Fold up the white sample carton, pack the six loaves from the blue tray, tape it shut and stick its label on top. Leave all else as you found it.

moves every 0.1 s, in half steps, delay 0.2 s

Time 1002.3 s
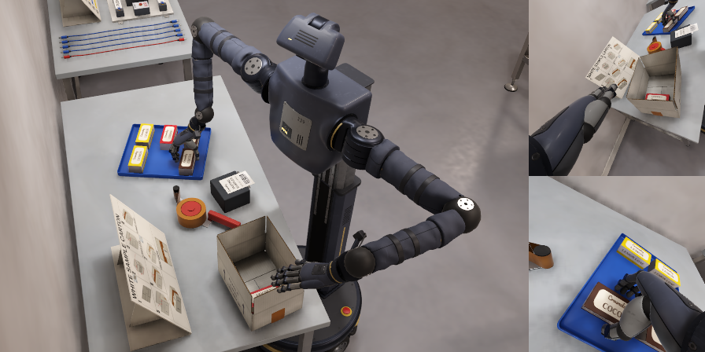C544 R429895674513599489401514505068t515505625i521588625m504588625r488589622l472590609e450771709 L536822472500600500594500466030t555396574i527356597m504347602r483356598l460378585e628771495

R500508500
hold
hold
hold
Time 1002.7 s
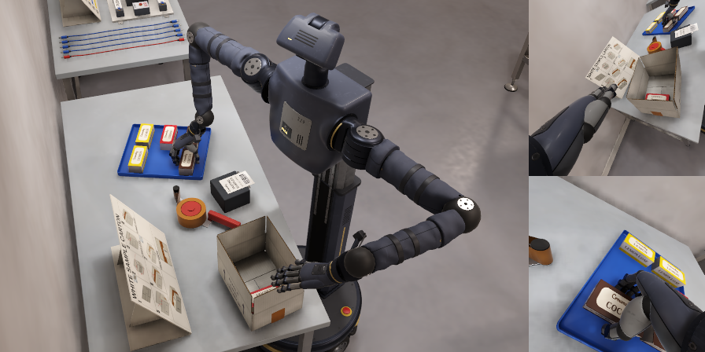C544 R429899673513599489401514505068t515505625i521588625m504588625r488589622l472590609e447774706 L536822472500600500594500466030t555396574i527356597m504347602r483356598l460378585e628771495

Rt500508500i500491500m500492500r500492500l500492500
Rt500511500i500488500m500488500r500489500l500488500
Rt500511500i500488500m500488500r500488500l500489500
Rt500510500i500488500m500488500r500488500l500489500
Rt500502500i500499500m500501500r500496500l500498500
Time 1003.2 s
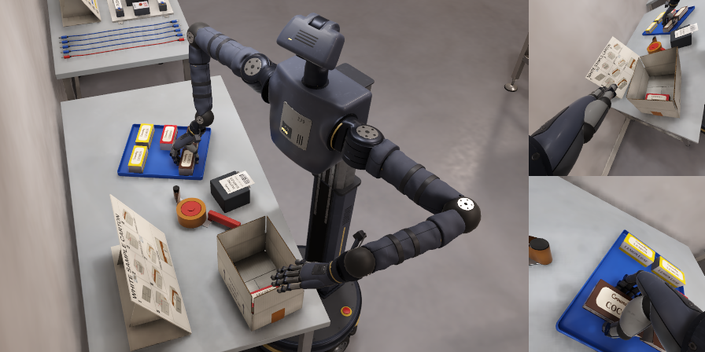C544 R429899674513599489401514505055t515511625i521581625m504582625r488582622l473583609e447774706 L536822472500600500594500466030t555396574i527356597m504347602r483356598l460378585e628771495

Rt500509499i500499500m500502500r500499499
Rt500517498i500497499m500502499
Ri500495499m500498499r500499499
Rt500516498i500491499m500494499r500499500l500497500
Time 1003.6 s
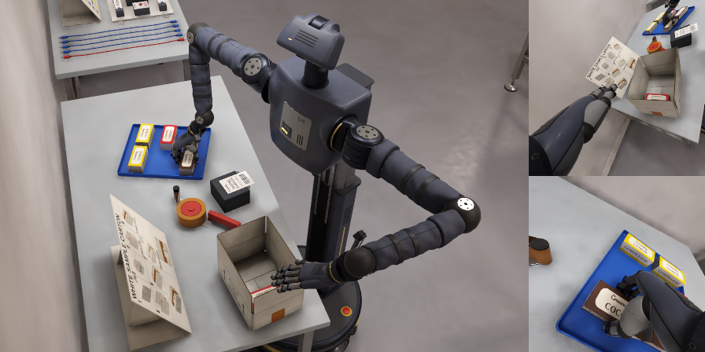C544 R429899674513599489401514505052t516511625i521578626m504578625r487576622l473576609e447774706 L536822472500600500594500466030t555396574i527356597m504347602r483356598l460378585e628771495

Ri500490499
hold
Rr500498500l500499500
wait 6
R502492499
R502482499
R500464500t498515498e532474527
